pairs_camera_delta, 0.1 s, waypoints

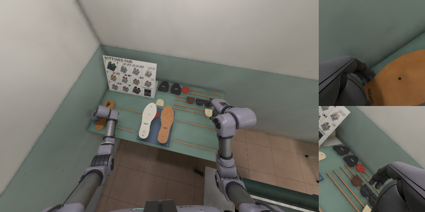R 299 30 635, 0 39 92, -4 -92 39, 71, tips 15 4 125, 24 89 125, 5 89 125, -11 40 66, -27 38 59. L -465 86 872, 0 40 92, 99 14 -6, 58, tips 13 -10 124, 24 -85 125, 5 -83 125, -11 -40 62, -27 -38 56. Base. Camera 1652, 0 -39 -92

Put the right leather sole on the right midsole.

R: position x=+0 y=+0 z=+0 rotation rx=-0.2 ry=+0.1 rz=-0.5 thumb thumb_x=+0 thumb_y=+0 thumb_z=+0 index index_x=+0 index_y=+1 index_z=+0 middle middle_x=+0 middle_y=+0 middle_z=+0 ring ring_x=+0 ring_y=+0 ring_z=+0 little little_x=+0 little_y=+0 little_z=-1 | L: position x=+1 y=+0 z=-1 rotation rx=+0.6 ry=+0.2 rz=+0.3 grip=-14 thumb thumb_x=+6 thumb_y=-43 thumb_z=-12 index index_x=-2 index_y=+25 index_z=-4 middle middle_x=+0 middle_y=+22 middle_z=-6 ring ring_x=+0 ring_y=+0 ring_z=-3 little little_x=+0 little_y=-1 little_z=-3 | base forward=+0 left=+0 turn_left=+0.0
